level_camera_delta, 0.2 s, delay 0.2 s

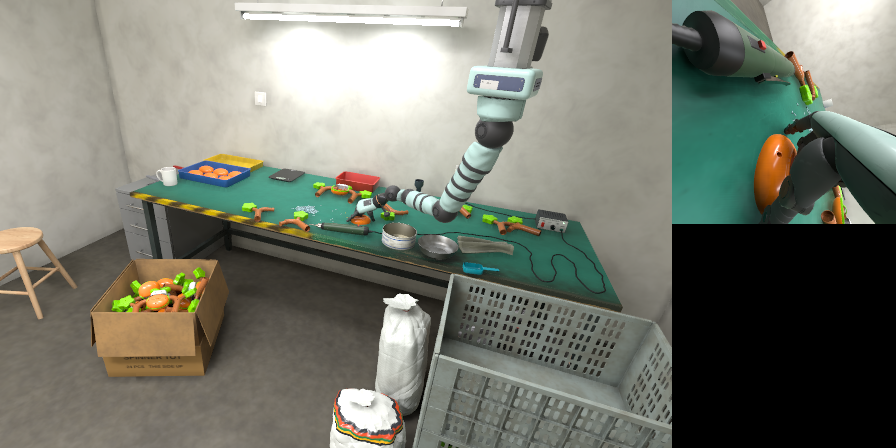R 164 783 1682, -9 86 50, -100 -6 -7, 83, tips 13 -20 120, 27 113 121, 5 43 74, -11 40 66, -27 38 59. Base. Camera 1544, 2 44 90, 100 -5 0

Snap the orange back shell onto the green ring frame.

R500501500500500500470t501521504i497479504m500500501r500500500l500500500 B500500500
